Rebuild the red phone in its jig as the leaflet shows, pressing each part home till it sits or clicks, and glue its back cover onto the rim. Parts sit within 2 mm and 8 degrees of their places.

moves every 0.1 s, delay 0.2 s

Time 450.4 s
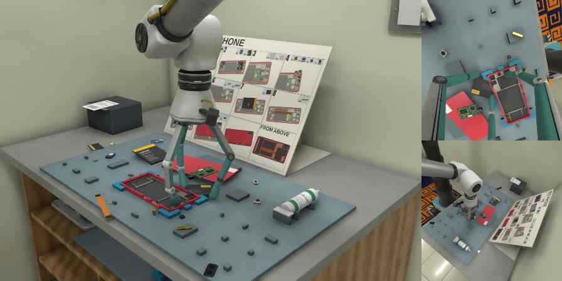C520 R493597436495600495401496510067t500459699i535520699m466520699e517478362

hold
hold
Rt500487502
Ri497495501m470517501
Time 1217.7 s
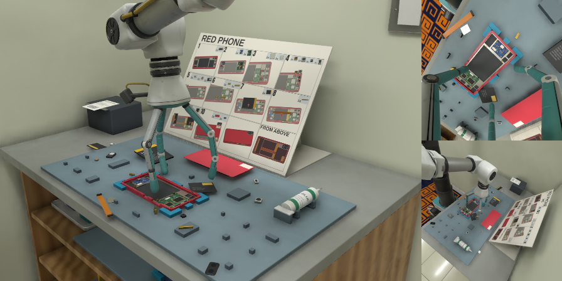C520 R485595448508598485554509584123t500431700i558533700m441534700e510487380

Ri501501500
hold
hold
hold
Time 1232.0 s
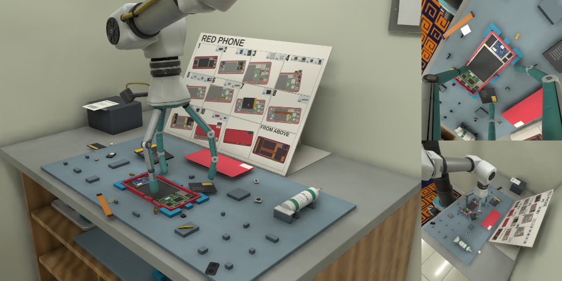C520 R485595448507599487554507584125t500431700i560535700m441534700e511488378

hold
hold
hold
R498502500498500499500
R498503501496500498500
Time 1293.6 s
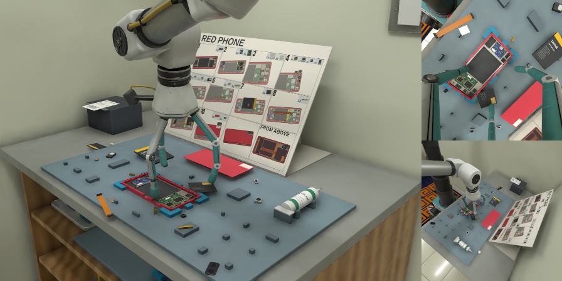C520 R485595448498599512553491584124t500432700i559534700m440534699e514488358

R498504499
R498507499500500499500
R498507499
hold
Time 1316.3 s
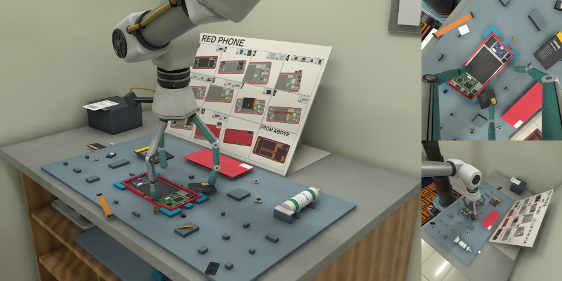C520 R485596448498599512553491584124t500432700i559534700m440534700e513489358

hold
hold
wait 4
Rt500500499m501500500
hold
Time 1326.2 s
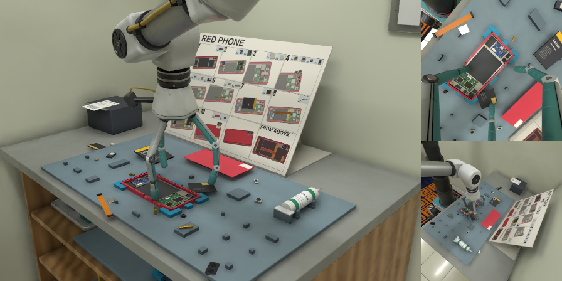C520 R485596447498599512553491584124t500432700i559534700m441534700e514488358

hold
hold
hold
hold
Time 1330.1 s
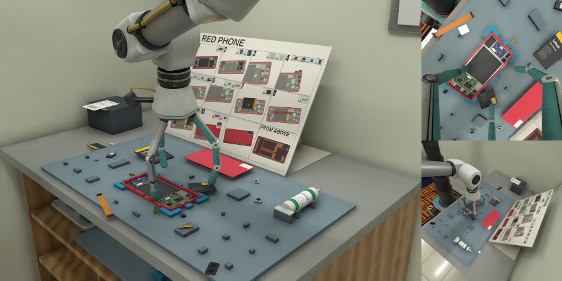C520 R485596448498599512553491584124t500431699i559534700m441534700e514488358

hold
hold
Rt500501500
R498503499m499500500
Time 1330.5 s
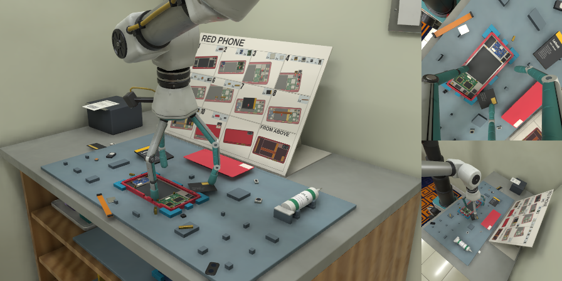C520 R485596448498599512553491584124t500431699i559534700m441534700e514488358

hold
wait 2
Rt500501500
hold
Rm500499500
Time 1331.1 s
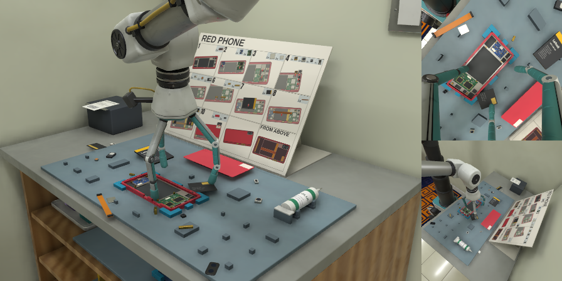C520 R485596448499599512553490584124t500431699i559534700m441534699e514488358

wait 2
R499499499500500501500t500502501
R499496499
hold
R498497500500500501500t500499500
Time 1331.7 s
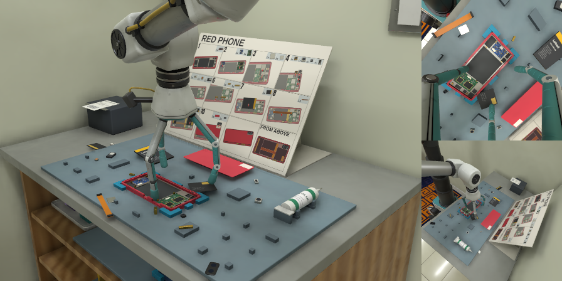C520 R485595447499599512553490584123t500432700i559534700m441534699e514488358

Rm500501500
hold
R499503500
R499506499500500499500
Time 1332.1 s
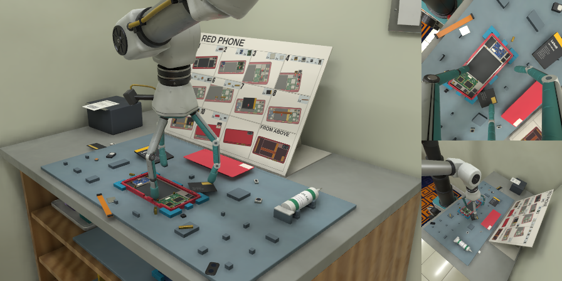C520 R485594447498599512553491584123t500432700i559534700m441534699e514488357

R498507499
hold
hold
hold
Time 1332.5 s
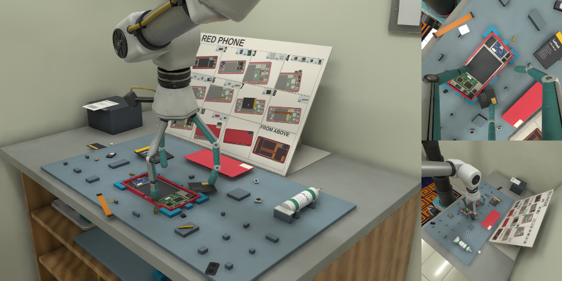C520 R485596447498599512553491584124t500432700i559534700m441534699e514488358

hold
Rt500499499
hold
hold
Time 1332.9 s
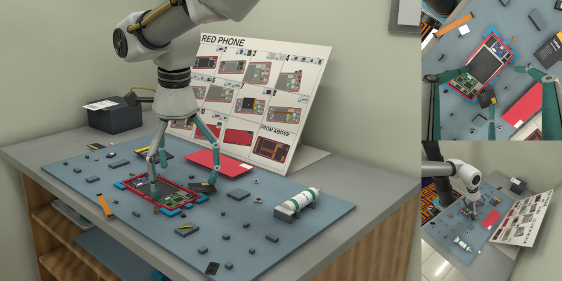C520 R485596447498599511553491584123t500432700i559534700m441534699e514488358

hold
hold
Rt500499501
hold
hold
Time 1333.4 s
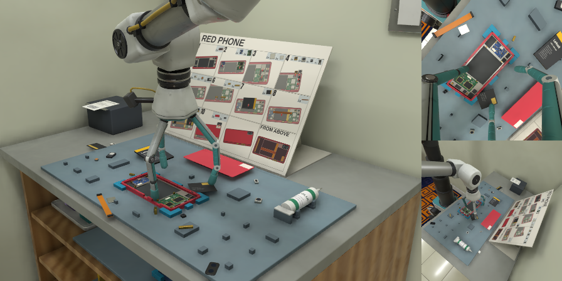C520 R485596448498599512553491584124t500432699i559534700m441534699e513488358

hold
hold
hold
hold
hold
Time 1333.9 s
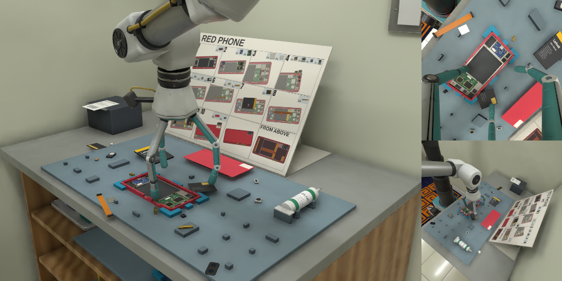C520 R485596448498599512553491584124t500432700i559534700m441534699e514488358

hold
hold
hold
R498502499
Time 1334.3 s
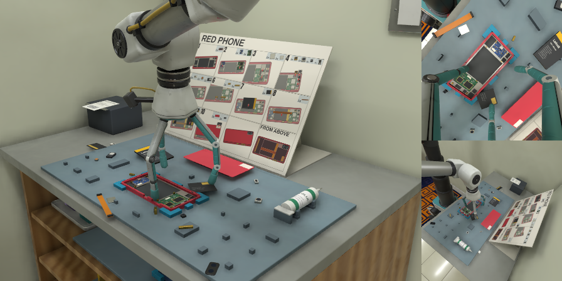C520 R485596448498599512553491584124t500431700i559534700m441534699e514488358

R498499499
R499496499500500501500
R499496499m499500501
Rt500501500
Rm500499500
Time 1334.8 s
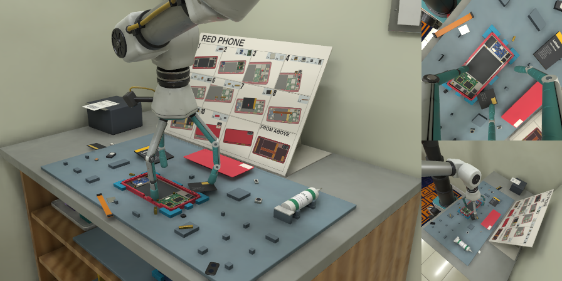C520 R485595447498599512553491584124t500431700i559534700m441535699e514488358

hold
R498503500
R498507500501500499500
hold
R498505499
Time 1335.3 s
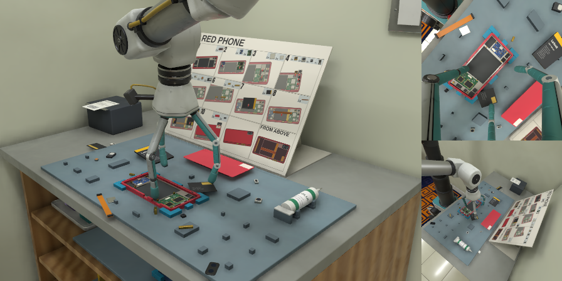C520 R485594447498599512553491584124t500432700i559534700m441534700e514488357

hold
hold
hold
hold
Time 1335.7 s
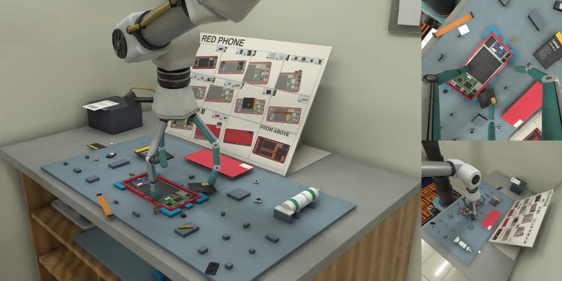C520 R485596447498599512553491584124t500432700i559534700m441534700e513488358

Rt500499500
hold
hold
hold
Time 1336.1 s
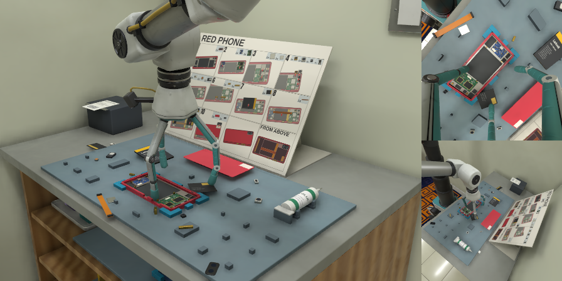C520 R485596447498599512553491584123t500432700i559534700m441534700e513488358

hold
hold
Rm500501500
hold
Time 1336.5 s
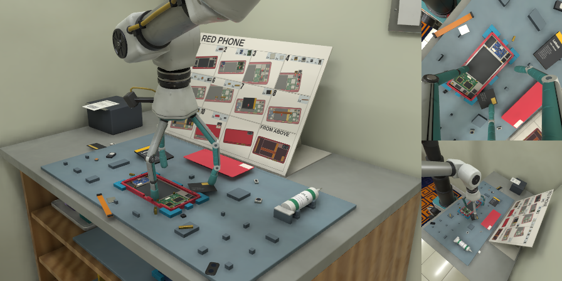C520 R485596448498599512553491584124t500432700i559534700m441534700e513488358

hold
hold
hold
hold
hold
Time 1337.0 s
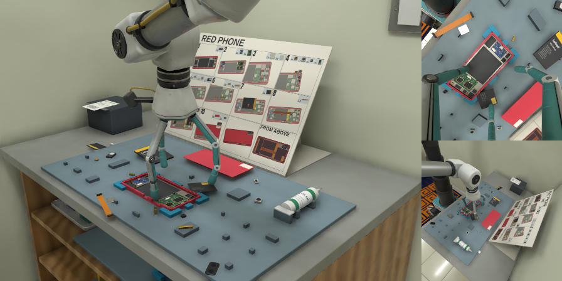C520 R485596448498599512553490584124t500432700i559534700m441534700e513489358

hold
Rm500501500
hold
hold
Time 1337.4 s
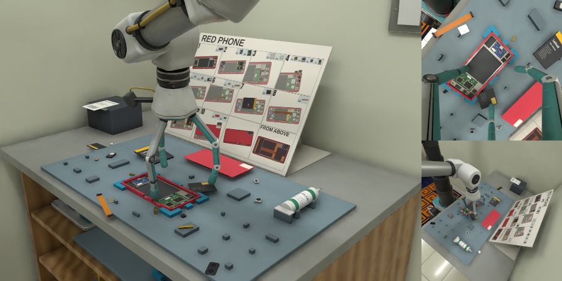C520 R485596448499599512553490584124t500431700i559534700m441534699e513489358

R499499499
R499496499500500501500
Rm500501500
hold
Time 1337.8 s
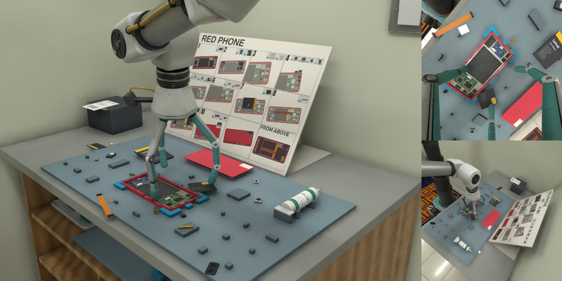C520 R485595447499599512553490584124t500431700i559534700m441534699e513489358

R498503499
R498506500m500499500e500500506
R498507500
R498503500
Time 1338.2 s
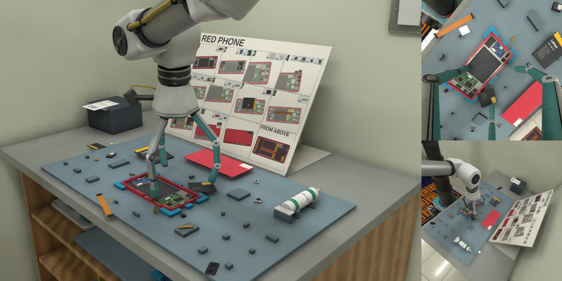C520 R486595447498599512553491584124t500431700i559534700m441535699e514488357

R498499499t500501500
R498496499
R499495499
R499497500
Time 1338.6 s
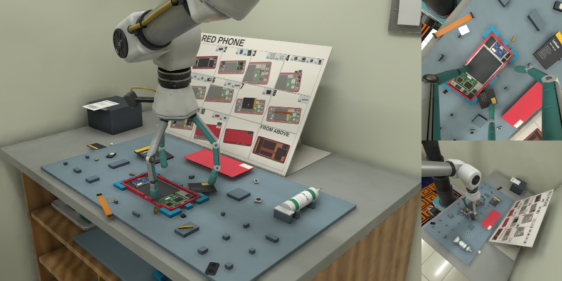C520 R485596447498599512553491584124t500432699i559534700m441534699e514488358

R498503499
R498507499
R498507499
hold
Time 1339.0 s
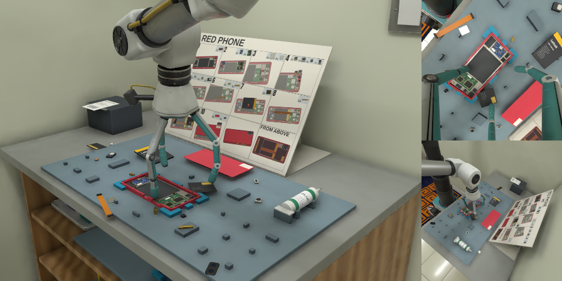C520 R485595447498599512553491584124t500432699i559534700m441534699e514487357

R499499500
R499496500
R499495500
hold
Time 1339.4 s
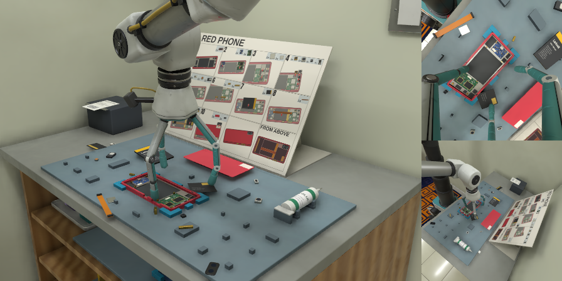C520 R485596447498599512553491584123t500432699i559534700m441534699e514488358

R498502499
R498506499
R498507499
hold
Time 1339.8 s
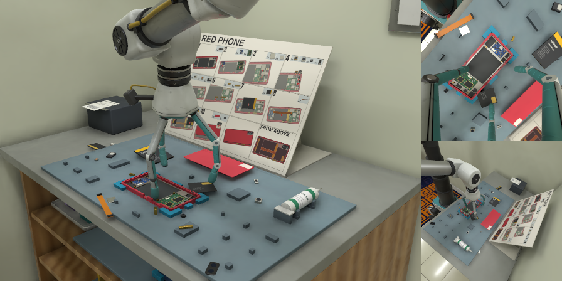C520 R485595447498599512553491584123t500432699i559534700m441534699e514487357

R499499500
R499496500
R499495500500500500500t500499500
hold
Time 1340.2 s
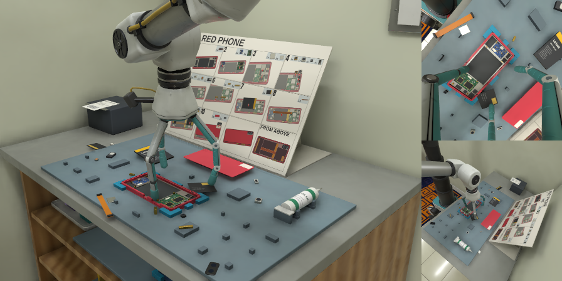C520 R485596447498599512553491584123t500432699i559534700m441534699e514488358

R498502500
R498507500500500499500
hold
hold
